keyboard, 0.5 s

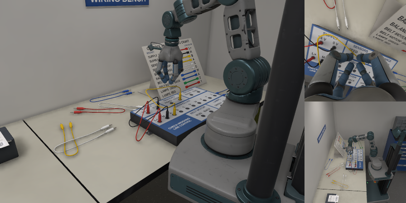R 78 339 1015, -3 100 8, 92 0 38, 19, tips 0 -21 157, 18 0 156, 0 18 156, -18 0 156. Base. Camera 1317, 0 41 91, 100 0 0

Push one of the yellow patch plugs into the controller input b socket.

> a86 r2 s33 i7 q27 l2 z4
